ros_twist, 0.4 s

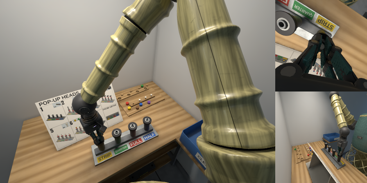R 508 28 158, 0 0 -100, -28 96 0, 10. Base. Camera 130 -33 711, 72 -30 -63, -38 -93 0

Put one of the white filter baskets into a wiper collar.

twist: {linear: {x: -0.001, y: -0.001, z: 0.007}, angular: {x: 0.00, y: 0.00, z: 0.00}}
gripper: {position: 0.027}
cmd_vel: {linear: {x: 0.000, y: 0.000}, angular: {z: 0.000}}
